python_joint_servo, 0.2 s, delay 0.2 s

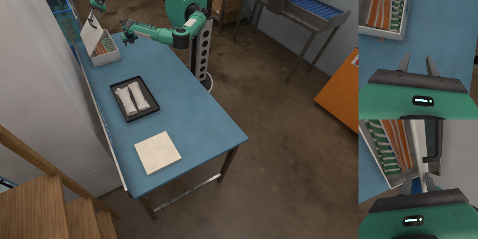R joints 110 50 -102 99 -104 69 -37, 714 -283 229, 57 0 -82, 82 0 57, 36. L joints 102 44 -99 105 116 -60 -36, 571 91 166, 0 -53 -85, -100 1 0, 44. Torso joints 537. Base. Camera 865 1416 967, -28 -53 -80, -88 48 -1
right.servo_j([1.920, 0.871, -1.775, 1.728, -1.819, 1.204, -0.653])
right.gripper.move(0.036)
left.servo_j([1.781, 0.768, -1.721, 1.832, 2.027, -1.049, -0.620])
left.gripper.move(0.044)
torso.move(0.537)
base.move(0.000, 0.000, 0.000)

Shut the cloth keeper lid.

right.servo_j([1.887, 0.929, -1.791, 1.847, -1.884, 1.191, -0.575])
